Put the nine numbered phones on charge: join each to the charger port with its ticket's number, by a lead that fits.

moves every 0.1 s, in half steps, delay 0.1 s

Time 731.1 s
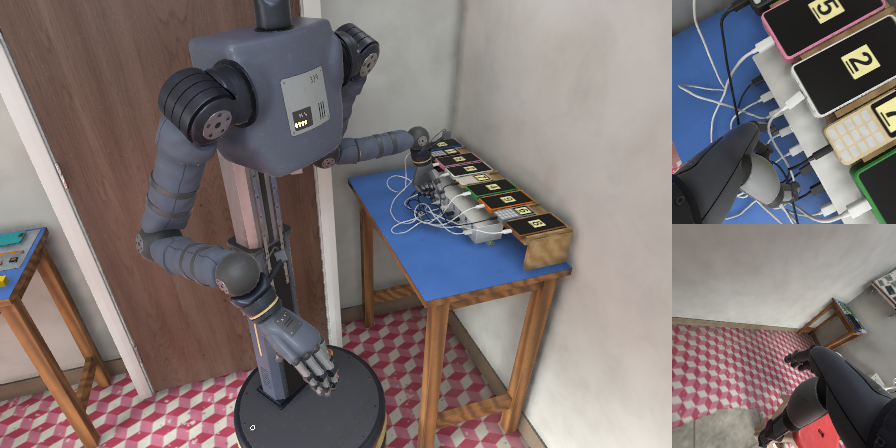C533 R476661387500600500587500451096t515488623i521606624m504606625r487607622l472604602e398629449 L577686576540571443513433427047t515484624i519385619m505460564r490463559l478463557e485631558

L520498494
L525496491502506492500
L525496489502506490500
L527496490
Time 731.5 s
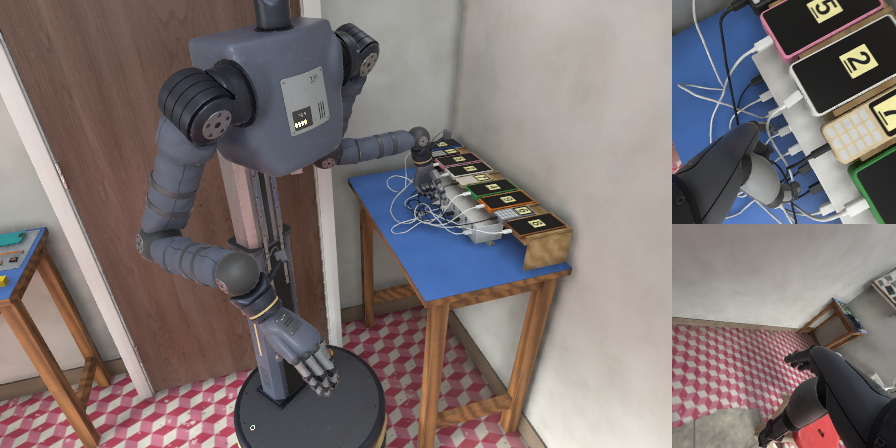C533 R476661387500600500587500451096t515488623i521606624m504606625r487607622l472604602e398629449 L578686575541572443513434426048t515484624i517383618m505460564r490463559l478463557e485631558

L527496490500506490500
L529496490
L526496492500508490500
hold
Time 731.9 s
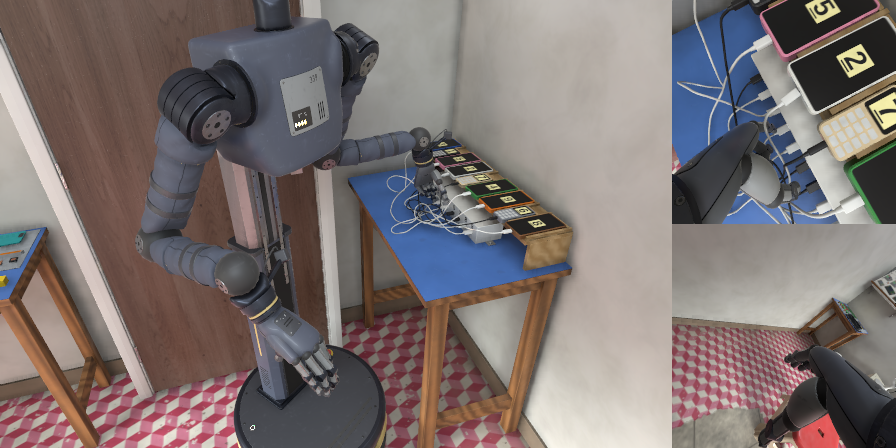C533 R476661387500600500587500451096t515488623i521606624m504606625r487607622l472604602e398629449 L578685575542572444514434426049t515484624i516381616m505460564r490463559l478463557e485632557

hold
L518498500498508491500
L514498503493508492500
L508498508493508494500
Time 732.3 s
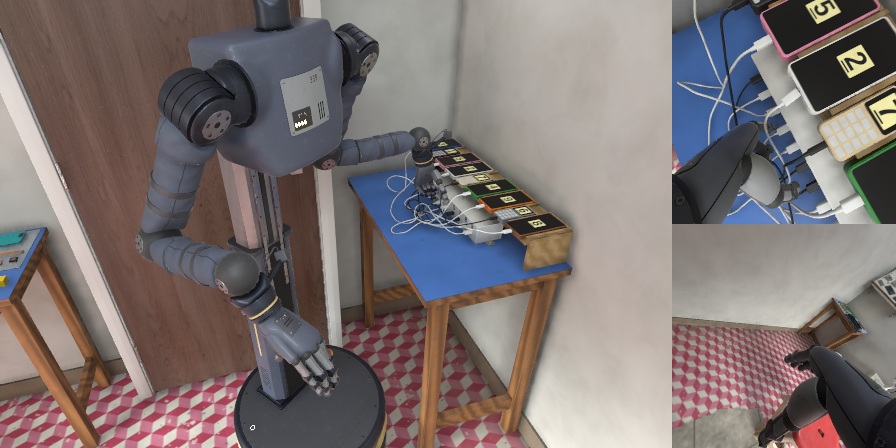C533 R476661387500600500587500451096t515488623i521606624m504606625r487607622l472604602e398629449 L578685575542571443514434427049t515484624i516381617m505460564r490463559l478463557e485632557

L502498509493508496500
L496498507490508498500
L492498507490508498500
L489498506494506501500
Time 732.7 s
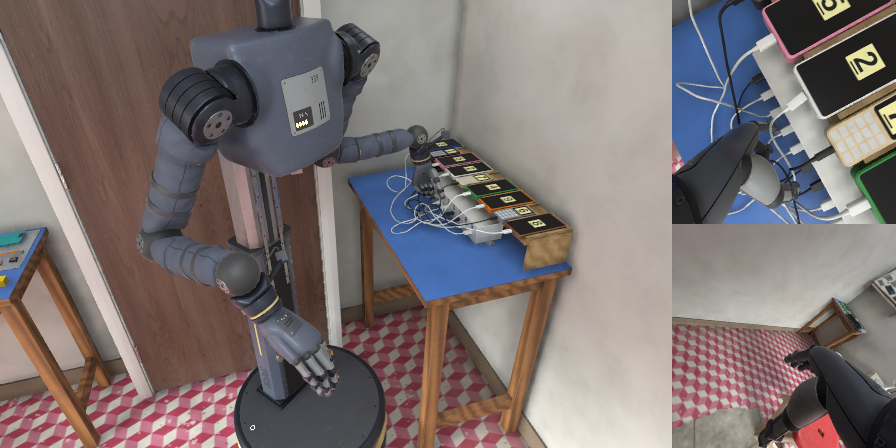C533 R476661387500600500587500451096t515488623i521606624m504606625r487607622l472604602e398629450 L576685576540568438513429431047t515484624i523386619m505460564r490463559l478463557e485631559

L485498505498504502500
L483498502500504502500
L481494502
L483486502
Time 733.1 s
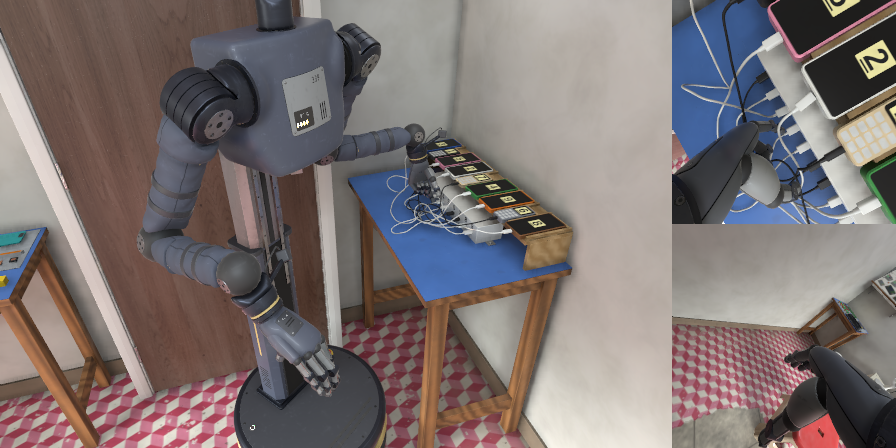C533 R476661387500600500587500451096t515488623i521606624m504606625r487607622l472604602e398629450 L572684577537567436513428432045t515484624i529390621m505460564r490463559l478463557e482629561

L487478505
L489468506e483490513
L491476504
hold
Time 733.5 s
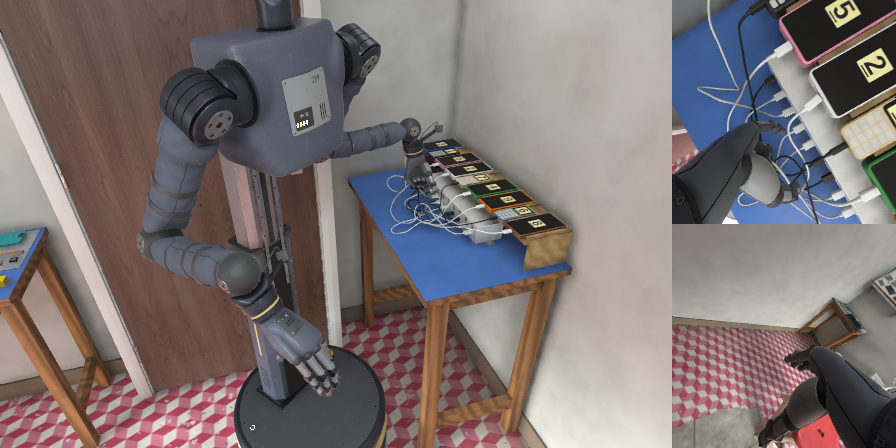C533 R476661387500600500587500451096t515488623i521606624m504606625r487607622l472604602e398630449 L570679578537567436513428432045t515484624i529390621m505460564r490463559l478463557e479628562

hold
L495488503
L491472504
L486458507
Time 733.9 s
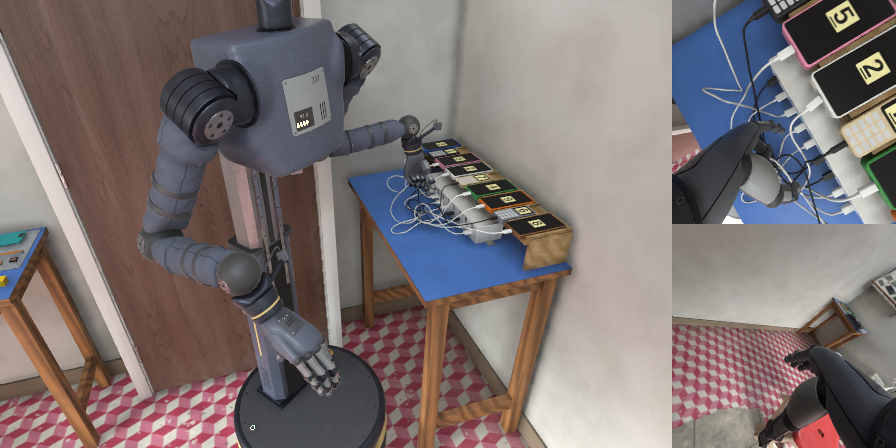C533 R477661387500600500587500451096t515488623i521606624m504606625r487607622l472604602e398630449 L569677579537567436513428432045t515484624i529390621m505460564r490463559l478463557e478627563

L484450509
L482440508504496501500
L484432507508492502500
L487430503516486503500
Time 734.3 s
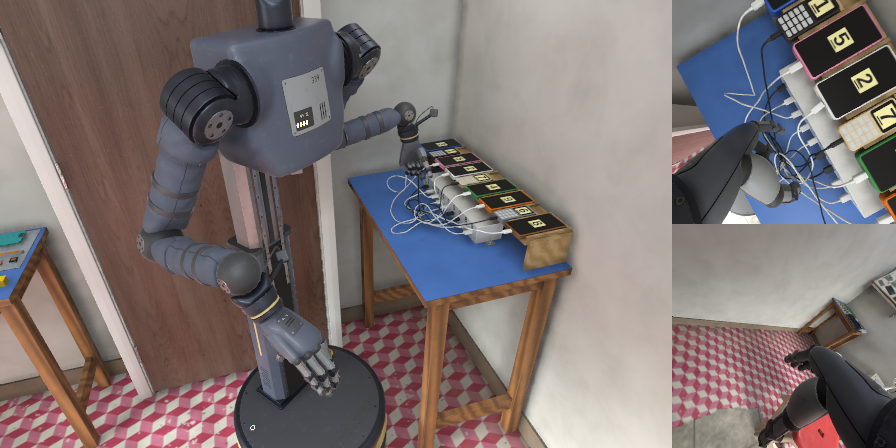C533 R476661387500600500587500451096t515488623i521606624m504606625r487607622l472604602e398630449 L565666580538569438515430430045t515484624i529390621m505460564r490463559l478463557e475625565

L489434504524482503500e486484517
L489438506526480504500e482474533
L488444510524480503500e487468542
L487454512520482504500e490466545
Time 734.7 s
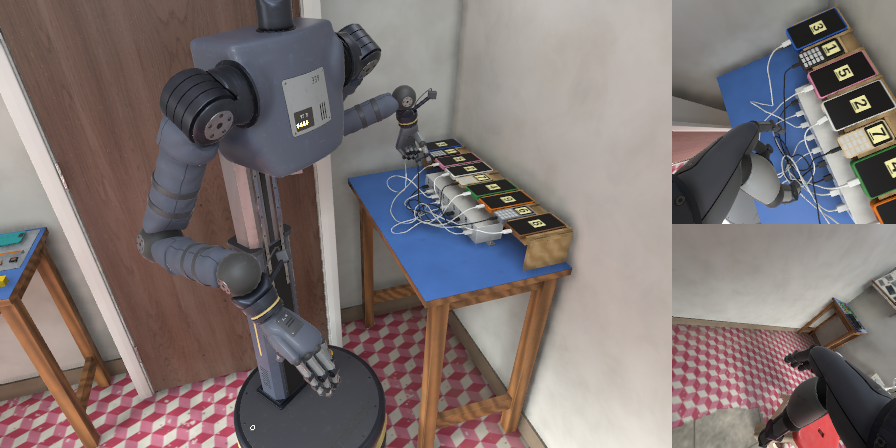C533 R476661387500600500587500451096t515488623i521606624m504606625r487607622l472604602e398630449 L563652582543579456526443422045t515484624i529390621m505460564r490463559l478463557e472621568

L489462512518486504500e494464544
L492468510516488503500e497466540
L492472510514490503500e500478529
L494478507510492502500e505492515
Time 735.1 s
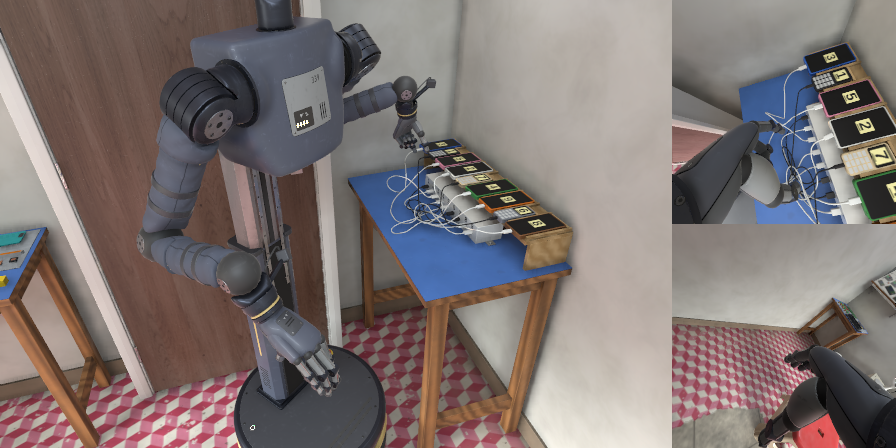C533 R477661387500600500587500451096t515488623i521606624m504606625r487607622l472604602e398629449 L561645585545585472536454419045t515484624i529390621m505460564r490463559l478463557e470614577

L496484507508494502500e505498507
L497490503504496501500e503498503
hold
L500500500
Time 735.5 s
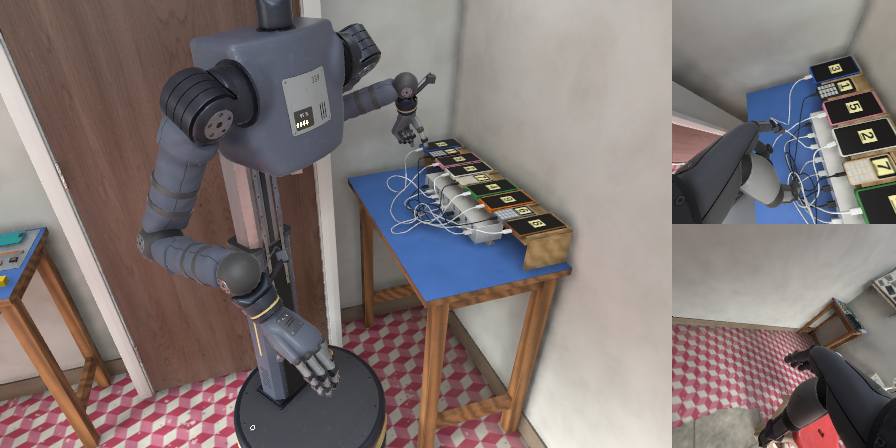C533 R477661387500600500587500451096t515488623i521606624m504606625r487607622l472604602e398629449 L560642587545586477540458419045t515484624i529390621m505460564r490463559l478463557e471613580

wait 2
Lt500503501i499501501m500501504r500500501
Lt500511501i496502502m500501521r500503512l501501504
Lt500520500i494503502m499474552r499492544l501500527
Lt500523498i494504502m499441554r496457561l497476548
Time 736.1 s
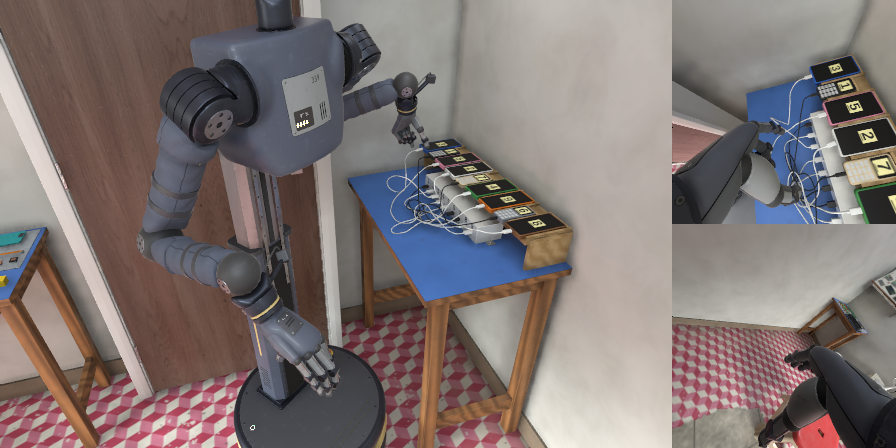C533 R476661387500600500587500451096t515488623i521606624m504606625r487607622l472604602e398629450 L560642587545586477540458419055t515495625i525391623m505460591r490466576l479466566e471613580

Lt500517498m499442535r497431546l493438540
Lm500462508r499440517l492436516
Lm500482499r501472501l496460496
Lm500490499r500489498l500486494
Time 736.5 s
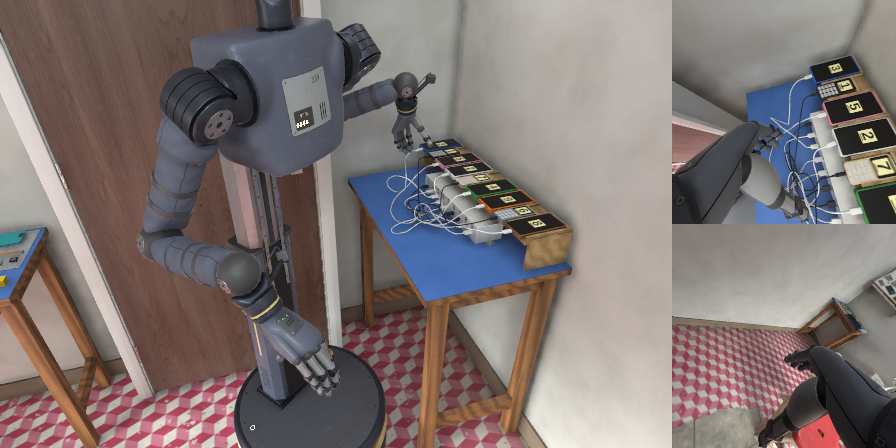C533 R476661387500600500587500451096t515488623i521606624m504606625r487607622l472604602e398629450 L560642587545586477540458419096t515511623i522394624m504401625r487399623l472404606e471613580

Lr500496499l500495497
hold
hold
hold
Ll500501501
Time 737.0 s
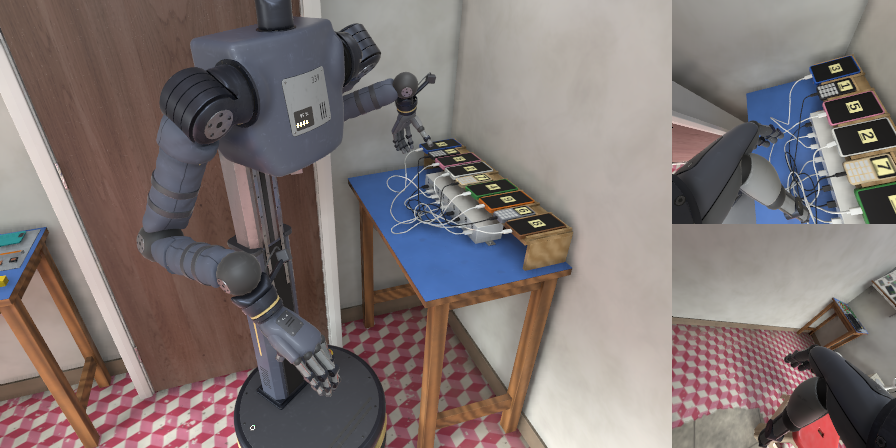C533 R476661387500600500587500451096t515488623i521606624m504606625r487607622l472604602e398629450 L560642587545586477540458419096t515512623i522394624m504394625r488393622l472396602e471613580

hold
Ll501500500
Ll500499500
hold
hold
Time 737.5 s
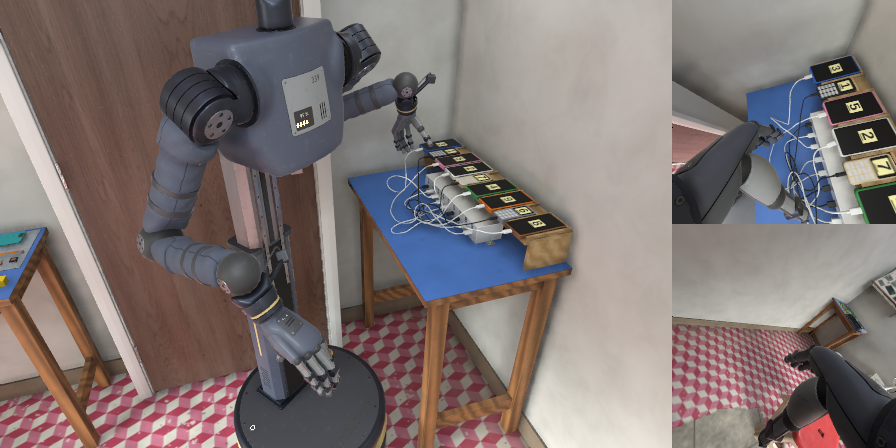C533 R476661387500600500587500451096t515488623i521606624m504606625r487607622l472604602e398629449 L560642587545586477540458419096t515512623i522394624m504394625r488393622l472396603e471613580

hold
hold
hold
hold
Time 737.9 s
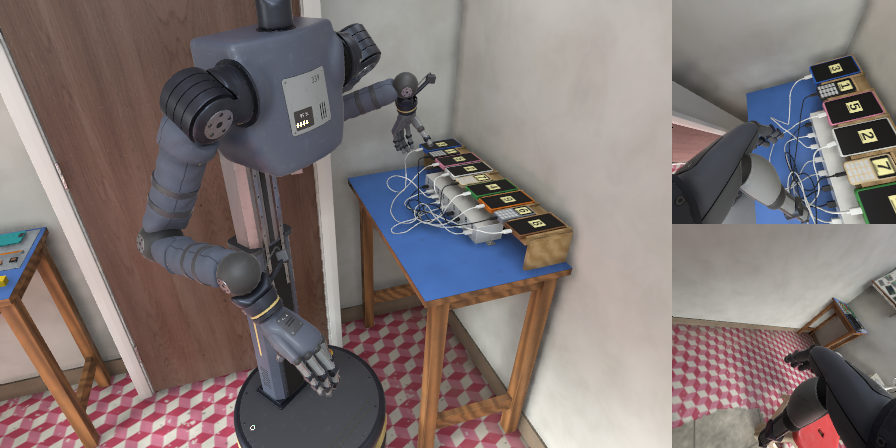C533 R476661387500600500587500451096t515488623i521606624m504606625r487607622l472604602e398629449 L560642587545586477540458419096t515512623i522394624m504394625r488393622l472396602e471613580

hold
hold
hold
hold
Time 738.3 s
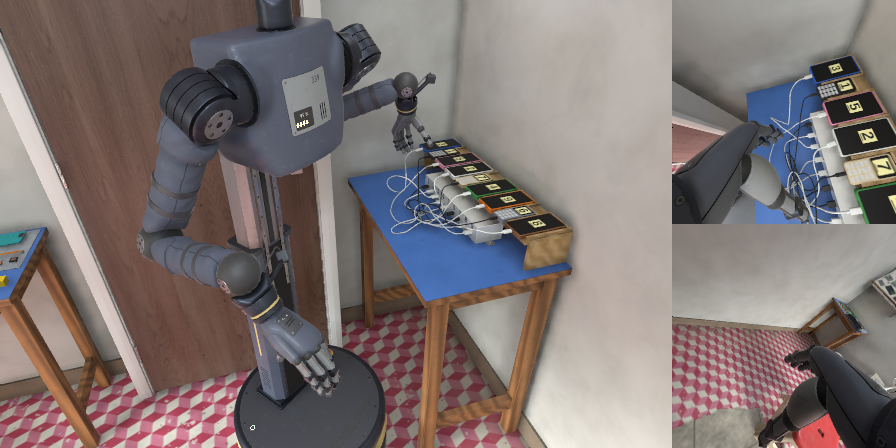C533 R476661387500600500587500451096t515488623i521606624m504606625r487607622l472604602e398629449 L560642587545586477540458419096t515512623i522394624m504394625r488393622l472396602e471613580

hold
hold
hold
hold
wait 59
done
